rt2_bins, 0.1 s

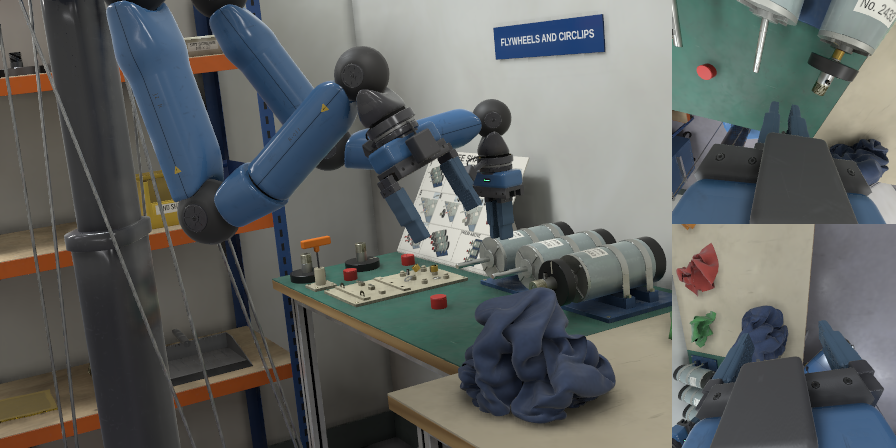R 507 -306 329, 43 -9 -90, -65 -72 -24, 94. L 574 261 182, 1 0 -100, 69 -73 1, 16. Camera 595 -1547 562, -19 97 -18, 98 17 -11

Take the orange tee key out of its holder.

0 128 128 128 128 128 128 0 109 138 128 129 128 141 103
